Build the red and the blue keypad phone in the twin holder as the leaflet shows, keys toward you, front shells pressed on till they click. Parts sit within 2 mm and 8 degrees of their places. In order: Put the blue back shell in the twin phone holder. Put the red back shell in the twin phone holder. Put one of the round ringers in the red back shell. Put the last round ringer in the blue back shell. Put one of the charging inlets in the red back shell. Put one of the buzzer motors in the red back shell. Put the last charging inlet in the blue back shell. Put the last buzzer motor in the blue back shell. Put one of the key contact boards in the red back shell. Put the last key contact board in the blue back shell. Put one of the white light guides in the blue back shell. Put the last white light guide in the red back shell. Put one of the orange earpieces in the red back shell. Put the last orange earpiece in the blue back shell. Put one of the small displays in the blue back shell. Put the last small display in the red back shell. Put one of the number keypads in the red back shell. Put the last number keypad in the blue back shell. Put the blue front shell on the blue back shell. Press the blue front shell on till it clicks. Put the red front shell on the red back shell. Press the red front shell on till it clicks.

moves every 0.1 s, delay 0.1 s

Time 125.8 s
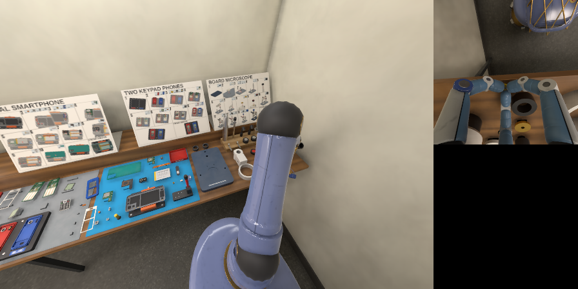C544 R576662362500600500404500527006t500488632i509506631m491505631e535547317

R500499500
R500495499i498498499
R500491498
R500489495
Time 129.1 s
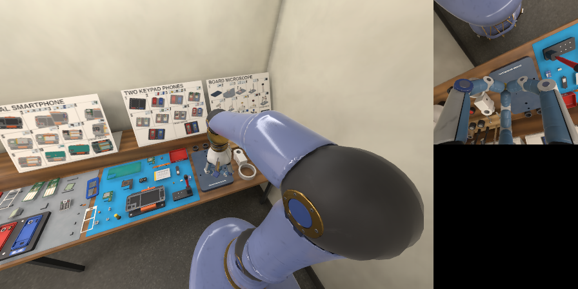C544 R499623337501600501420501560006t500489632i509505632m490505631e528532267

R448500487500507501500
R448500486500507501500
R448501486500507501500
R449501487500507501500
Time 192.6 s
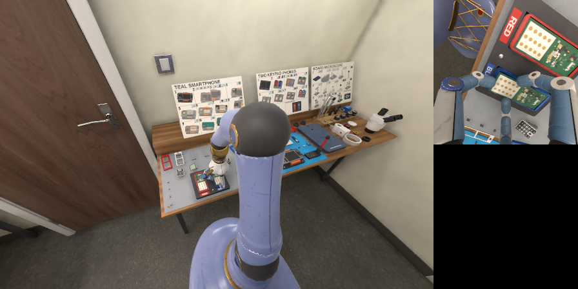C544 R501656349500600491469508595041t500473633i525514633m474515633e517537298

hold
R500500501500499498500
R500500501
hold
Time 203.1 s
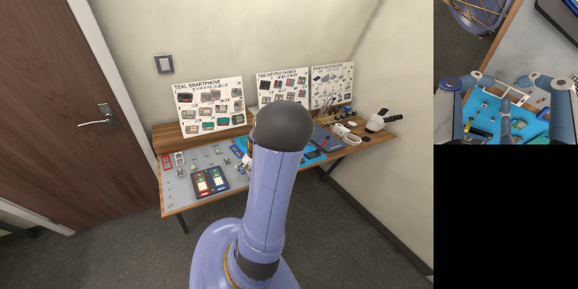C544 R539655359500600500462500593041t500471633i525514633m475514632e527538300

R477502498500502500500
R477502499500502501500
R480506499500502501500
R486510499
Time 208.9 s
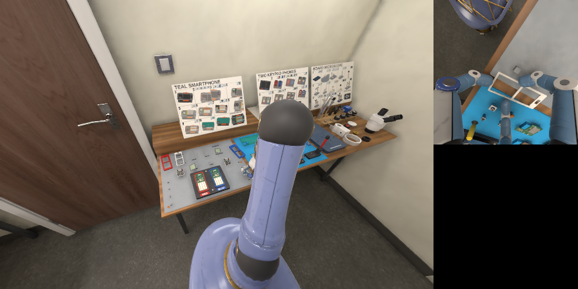C544 R549662360500600502459498591048t500468633i527516632m472516632e531540306

Rm505497498
Ri495498499
hold
Rm505498498
hold
R500500499
R500496499
R500491500
R500486500499501500500i495498498
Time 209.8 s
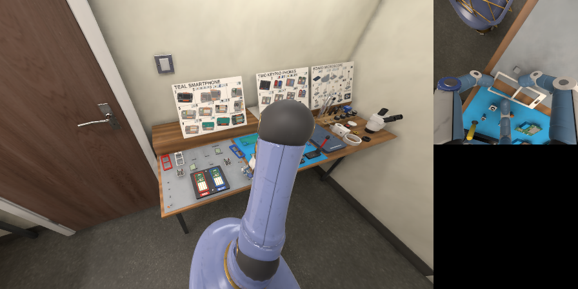C544 R549661359500600501459499591046t500470633i527515633m473515632e531540305

R500484500
R500489500499500500500
hold
Rm505499498
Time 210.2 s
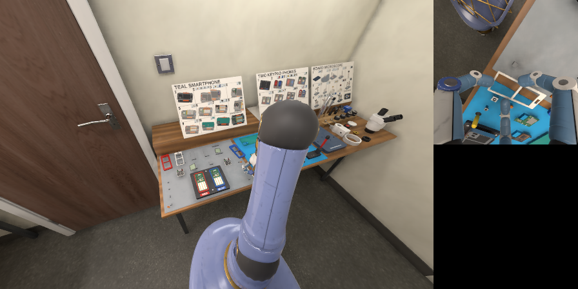C544 R549656360500600501460499592045t500470633i527515633m473515632e531539302

hold
R500498500
R499491500i495498497
R496483499
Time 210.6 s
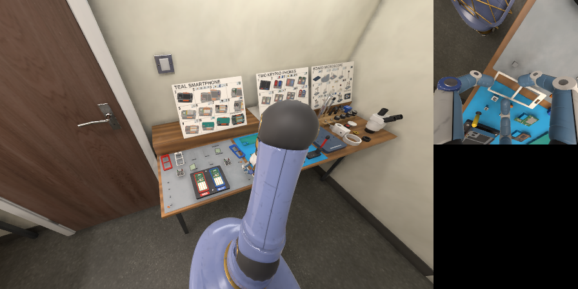C544 R549655359500600500460500592045t500470633i527515633m473515632e531539302

R483482496499501500500
R468486494
R458493492498501500500
R455497491498502500500m506499498
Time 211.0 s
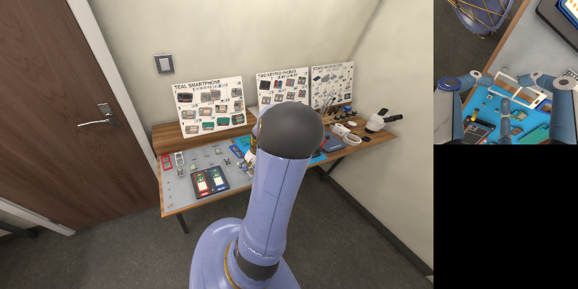C544 R540648358500600499461501592046t500470633i527515632m473515632e528536296

R454499491498502500500
R454500490498501500500
R454501491498501501500
R456503491498502501500
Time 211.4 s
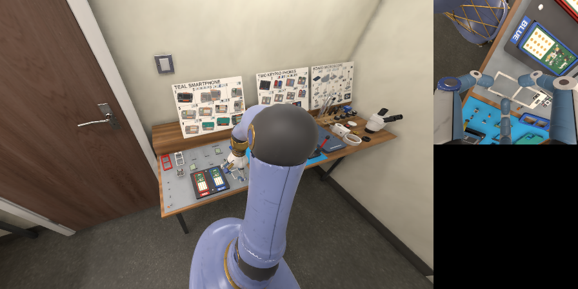C544 R521648353501600497463504593046t500470633i527515632m473515632e524535292

R459507492498502501500
R465511493498501501500
R475512495
R484510496
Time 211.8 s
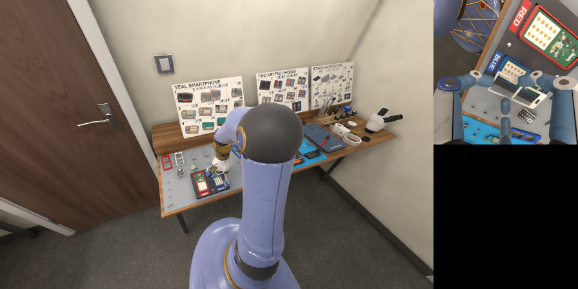C544 R504652350500600494465506593046t500470633i527515632m473515632e520536294

R492505498
hold
R500500500
hold
hold
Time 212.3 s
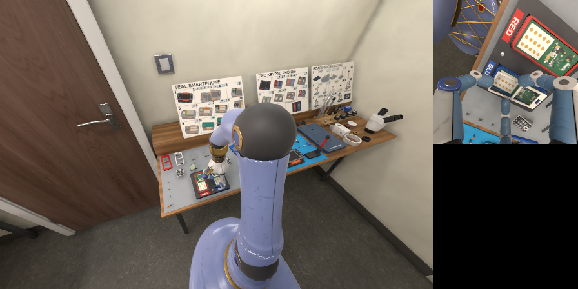C544 R501654349500600494465506593046t500470633i527515632m473515632e518536295

R500502500499501503500
R501504500499501505500
R501505500499501506500
R501505500500500506500i494498497
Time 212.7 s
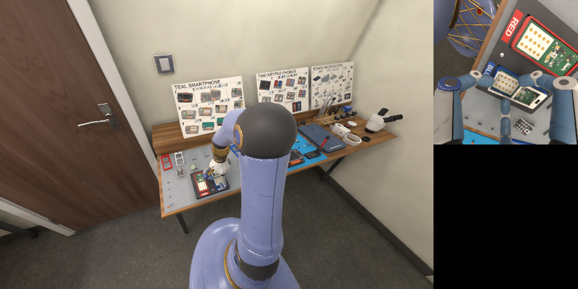C544 R501655349495600493465505594046t500470633i527515632m473515632e519537296

R501503501500501504500
R500501500500502501500
R500500500500502499500t500501500
R500500500500502498500
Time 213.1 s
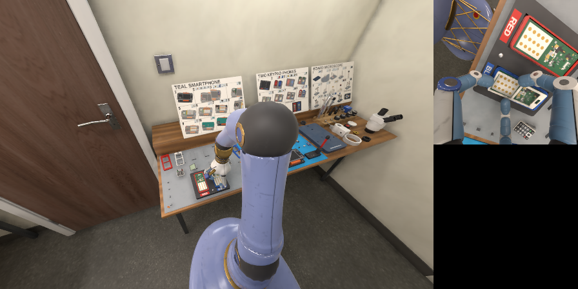C544 R501656349491599492467504594046t500470633i527515632m473515632e520537297

R500500500500501496500
R499500500501500494500
R499500501501500494500
R499500502501499494500
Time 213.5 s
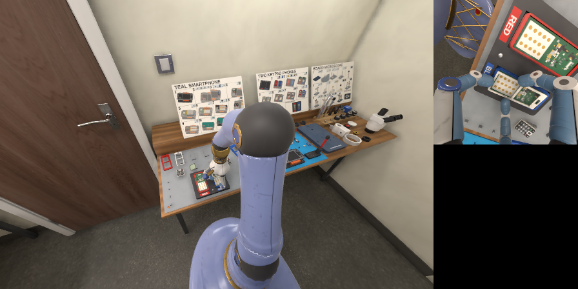C544 R501656349497600493468505595046t500470633i527515632m473515632e519537297

R499500502500499496500
hold
Ri494499498
hold
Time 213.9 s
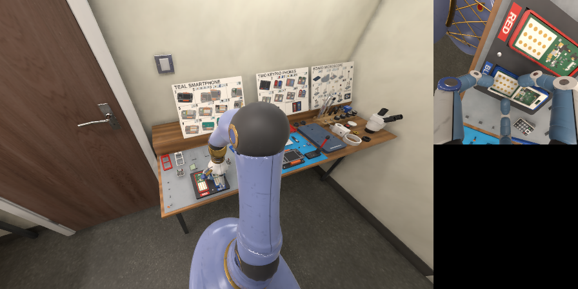C544 R501656350502600493468507594046t500470633i527515632m473515632e517537298

hold
Rt500501500i497499499m503500499
Rt500499500i500499500m501500500
Ri501500501m499500501
Rt500498500i502501502m498501502
Rt500497501i503502504m497502504
Rt500495503i503503505m497503504
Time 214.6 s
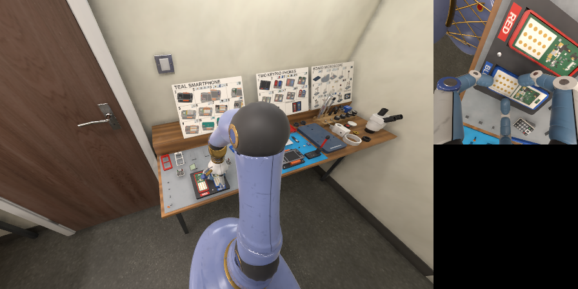C544 R501656350502600493468507594047t500469633i528515633m472515633e517537298

Ri502502503
Rt500498502
Rt500500501i500501500
hold
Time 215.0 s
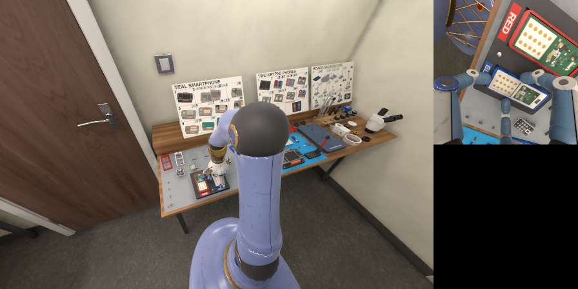C544 R501656350502600493468507594055t500464636i531517637m469518637e517537298

hold
hold
R500497500
R500493500502499501500
R500489500504499501500
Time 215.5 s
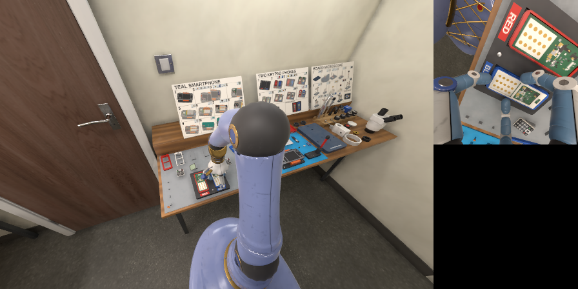C544 R501656350502600493468507594055t500465637i531518637m469518637e517537297

R501487499505500501500
R500489499504500501500
hold
R500499500
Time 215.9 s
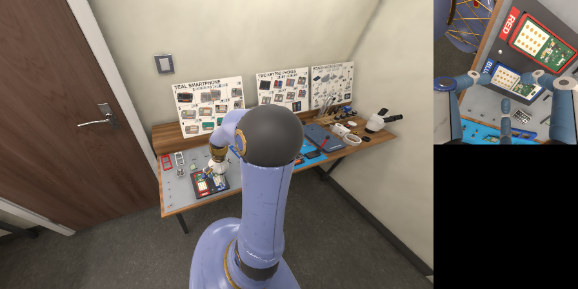C544 R501651350500600500467500594055t500465637i531518637m469518637e519535291

hold
hold
R490496506t500501500i499499500m501499500
R479492513t500504498i495497498m505497498
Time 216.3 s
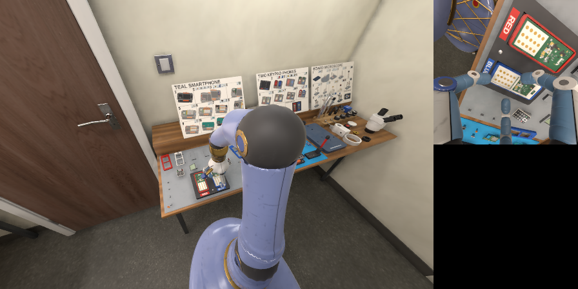C544 R501651350500600500467500594055t500465637i531518637m469518637e519535291

R468492520t500501499i498499499m501499499
R461494524t500503499i496498499m504498499
R457497526t500503499i497498499m503498499
R456499527t500499500i502501499m499501499
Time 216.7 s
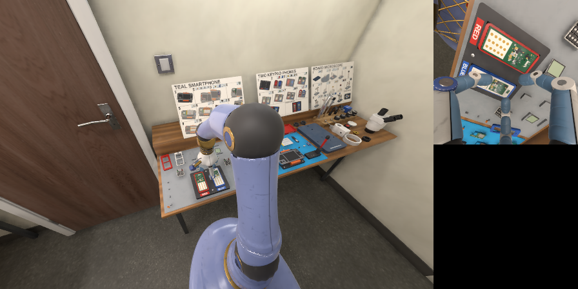C544 R486648358500600499467501594048t500468635i527516636m472516636e515537297

R457500527
R455500527501499500500i503502500m497502500
R455501526
R456501526
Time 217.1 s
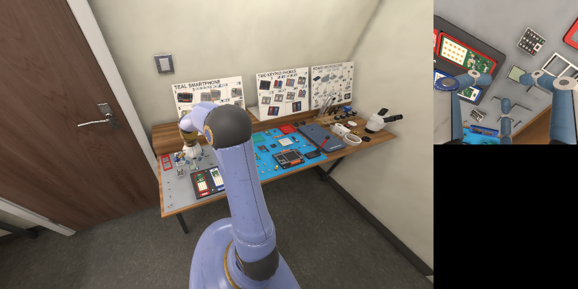C544 R468648369501600499466501594051t500466635i529517635m471517635e506544308

R457502526
R460503525
R468505520
R478505514
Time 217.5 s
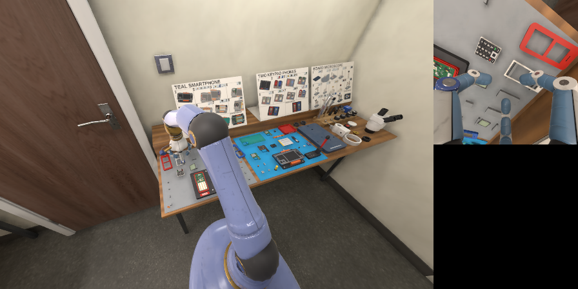C544 R452648379501600499466501594052t500466635i529517635m471517635e495555318

R489502507
hold
R500500500501500501500
hold
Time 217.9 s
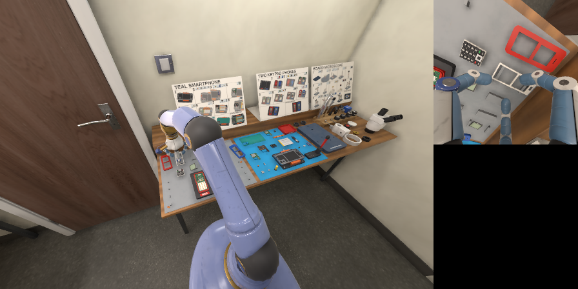C544 R446650382501600499466501594052t500466635i529517635m471517635e491559322

hold
R501510499
R501520498
R501524499
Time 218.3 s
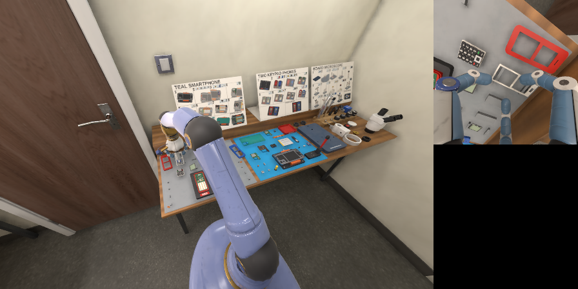C544 R446651382500600500466500594052t500466635i529517635m471517635e491559322

R500520500
R500512500
hold
hold
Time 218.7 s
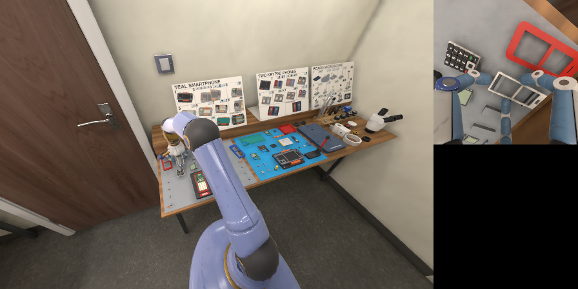C544 R446660382500600500466500594052t500466635i529517635m471517635e490562323

hold
Rt500504497i498499497m502499497
Rt500505497i496498497m504498497
Ri496498498m504498498
Rt500500499i498499500m501499500
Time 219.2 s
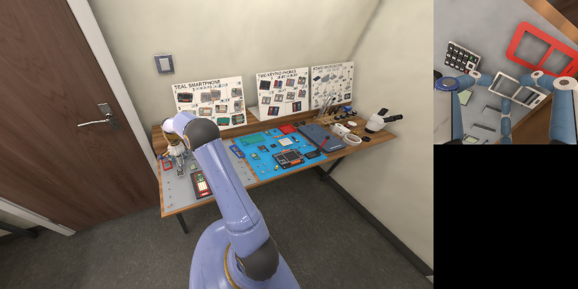C544 R446659382500600500466500594047t500469633i527516633m473516633e490562323

Rt500501499i496498499m504498499
Rt500501500
Rt500502499i496498498m505498498
hold
Rt500500501i497500499m503500499
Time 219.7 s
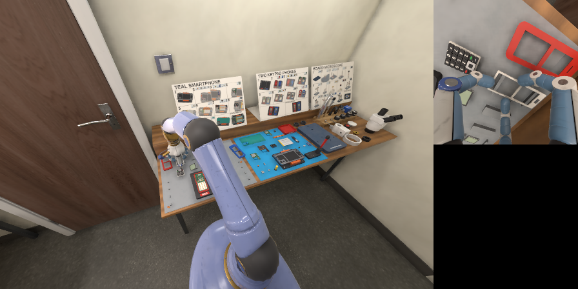C544 R446659382500600500466500594044t500471632i527514633m473515633e490562323

Rt500500501
Ri496500500
Rm504500499
R500499500
R500495500i495500499
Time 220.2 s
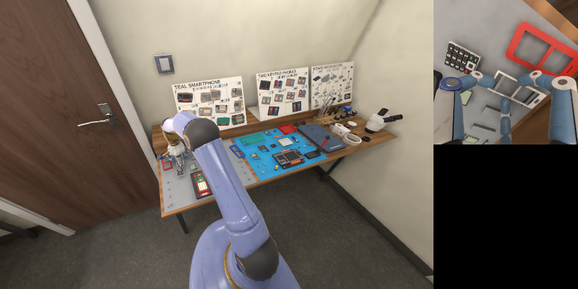C544 R446659382500600500466500594044t500471632i527514634m473515633e490562323

R500491500i495500498m505499499
R501488500
R501487500i494500497m506499498
R500491500
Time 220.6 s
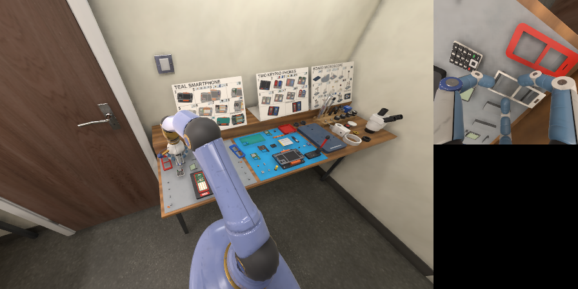C544 R446656382500600500466500594044t500471632i527515634m473515634e491561322

Ri493499497m507499497
hold
hold
R502490498i492499497m508499497
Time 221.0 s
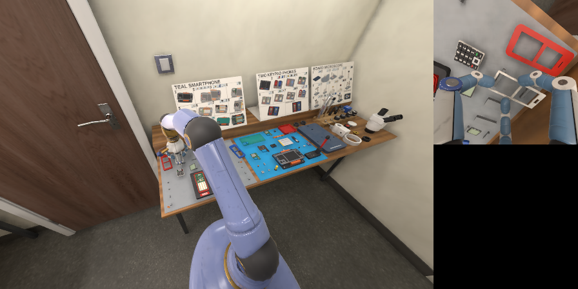C544 R446654382500600500466500594044t500471633i527515633m473515634e491560322

R506483493
R516484482499499500500i491499496m509498496
R525491472
R531495466498499499500i491498496
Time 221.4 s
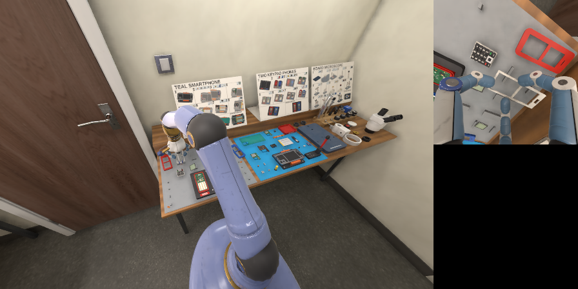C544 R451649377500600500465500594044t500471633i527515633m473515634e494555318

R532497464497500499500i490498496m510499496
R532499464497500499500
R533500463497499499500m511499495
R533501463497499499500i489498495
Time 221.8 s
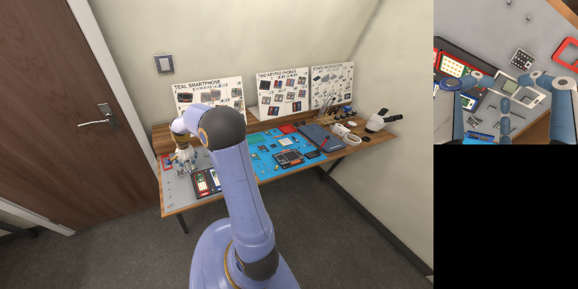C544 R464648362501600497465503594044t500471633i527515633m473514633e503545308

R533502463497499499500
R530506466497499499500m512499495
R526510471i488498495
R519512479498500499500
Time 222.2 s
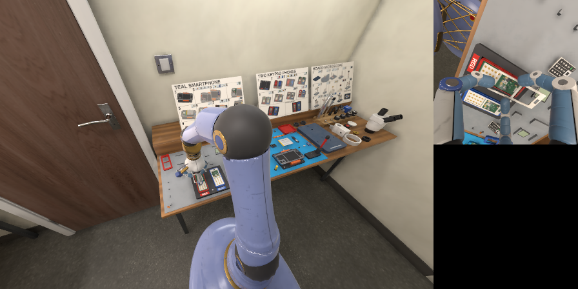C544 R477650347501600494463506593044t500471633i527515633m473514633e511538297

R512510485m513499494
R506506493i487498494
hold
Ri486498494m514499494
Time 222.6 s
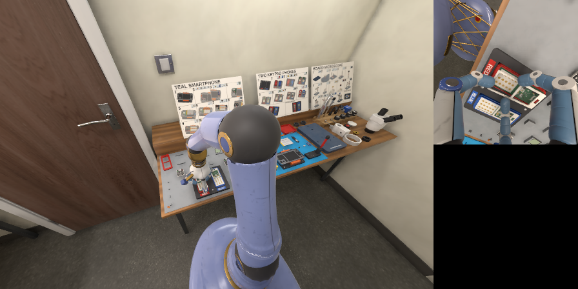C544 R482653342502600493463507593044t500471633i527515633m473514633e513537295

hold
hold
R500500500499500502500i485498493m515499493
R500501499499500503500
R501502499499500504500i484498493
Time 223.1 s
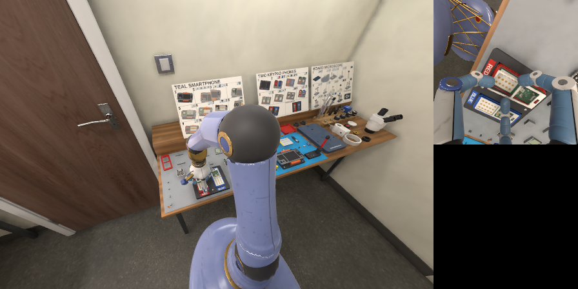C544 R482653342501600493463507593044t500471633i527515633m473514633e513537295

R501503500500500505500m516499493
R501504500500500505500
R500504500500501504500i483497492m516499492
R500503500499501503500m517499492
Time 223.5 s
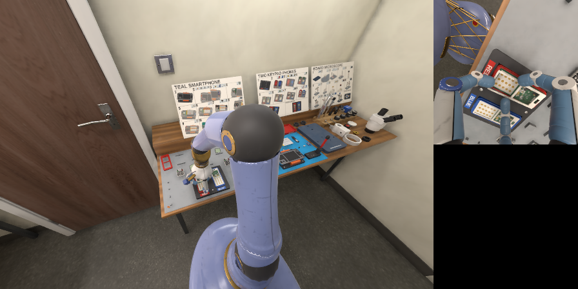C544 R482655342495600492463505593044t500471633i527515633m473515633e514537295

R500501500499502501500
R500500500500502500500i482497492
R499500500501502498500m518498491
R500500500501501496500
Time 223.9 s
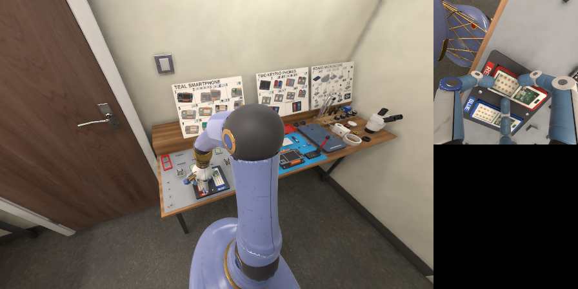C544 R482656342492599491465505594044t500471633i527515633m473515633e514537296

R499500500501500494500i481497491
R499500501501499494500m519498491
R499500502500499494500
R500500502500499496500i480497490m519498490
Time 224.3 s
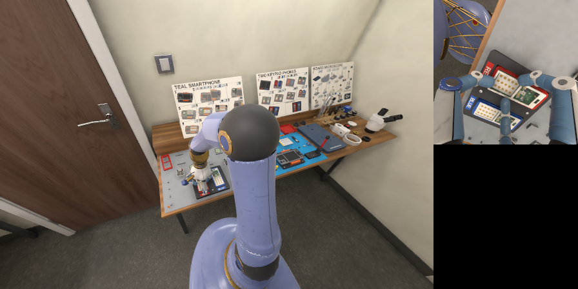C544 R482656342499600493466506594044t500471633i527515633m473515633e512537296

R500500501
Rm520498490
Ri479497490
hold
Ri478497489m521498489
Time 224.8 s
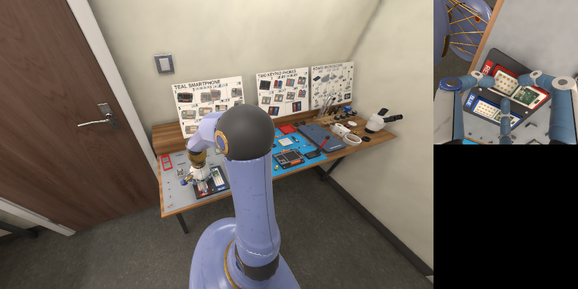C544 R482656343503600493466508594044t500471633i527515633m473515633e511538297

Rt500497500i481499490m518499490
Rt500493504i483501496m516501496
Ri483501497m516502497
Ri484502498m515503498
Ri485502498m514502498
Ri486502497m513503497
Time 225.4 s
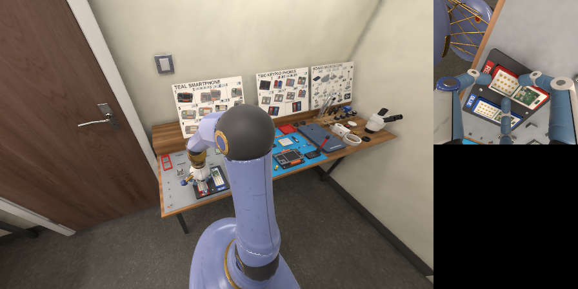C544 R482656342503600493465508594049t500465636i526516636m473516635e511538297

Ri487502497m513503497
Ri489502497m512503497
R500500502i490503497m511503497
R500497502501500501500m510504497
R500492501503500501500i491503497m509503497
